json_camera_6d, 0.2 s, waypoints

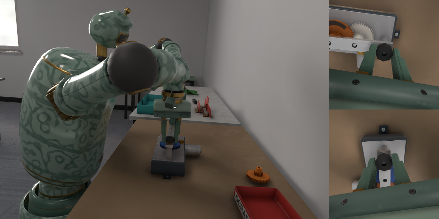R 17 91 749, -6 97 24, -99 -3 -13, 29. L 34 44 947, -6 97 23, 19 -22 96, 28. Base. Camera 383, 5 -97 -23
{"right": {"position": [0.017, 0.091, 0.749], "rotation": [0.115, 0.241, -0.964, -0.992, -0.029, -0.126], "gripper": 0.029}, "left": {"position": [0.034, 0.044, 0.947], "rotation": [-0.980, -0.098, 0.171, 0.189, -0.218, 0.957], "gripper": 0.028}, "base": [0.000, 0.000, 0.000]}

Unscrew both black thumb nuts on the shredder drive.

{"right": {"position": [0.016, 0.088, 0.748], "rotation": [0.849, 0.175, -0.499, -0.526, 0.170, -0.834], "gripper": 0.000}, "left": {"position": [0.033, 0.041, 0.946], "rotation": [-0.762, 0.111, -0.638, -0.645, -0.215, 0.734], "gripper": 0.000}, "base": [0.000, 0.000, 0.000]}
